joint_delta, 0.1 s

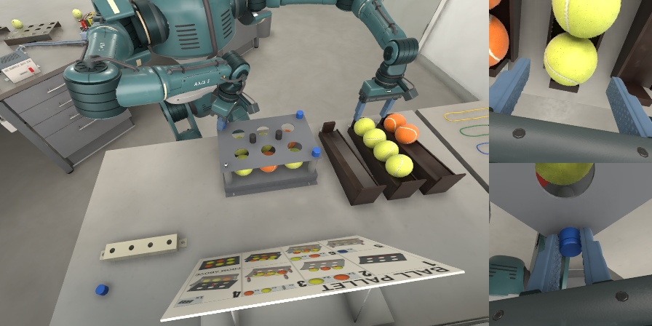R joints 95 23 -105 120 103 -85 61, 277 -73 127, -24 -17 -96, 54 -84 1, 21. L joints 87 54 -97 81 90 -80 0, 520 349 102, 0 -1 -100, -45 -89 0, 79. Torso joints 399. Base. Camera 791 -307 626, -53 31 -79, 57 82 -6

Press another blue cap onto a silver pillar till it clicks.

R490501489500484511501480 L501498501497501497499500 T498 B500500500
